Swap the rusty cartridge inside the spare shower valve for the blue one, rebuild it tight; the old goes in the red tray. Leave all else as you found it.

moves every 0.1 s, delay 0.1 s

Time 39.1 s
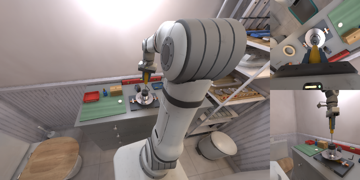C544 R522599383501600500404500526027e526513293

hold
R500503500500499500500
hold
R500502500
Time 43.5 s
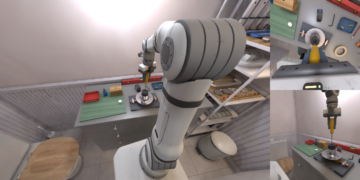C544 R522599383500600500575500566027e526513294

R500502500500438500500
R500502500500439500500
R500502500500439500500
R500502500500438500500
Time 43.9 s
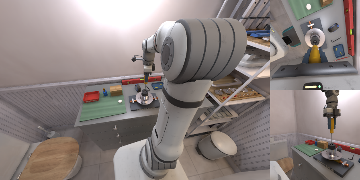C544 R522599383500600500498500600027e526513293

R500502500500438500500
R500502500500438500500
R500502500499439500500
R500502501499443500500
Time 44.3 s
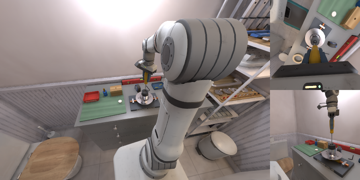C544 R522599382500600500422500563027e526513293

R500502500500462500500
hold
hold
hold
